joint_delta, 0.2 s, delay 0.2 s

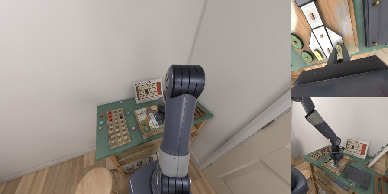R joints 24 32 107 0 41 -23, 394 -147 50, 0 0 -100, -1 -100 0, 17. Torso joints 517. Base. Camera 20 123 701, 71 -26 -65, -35 -94 0

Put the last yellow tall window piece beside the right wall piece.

R500499499500503500517 B500500500
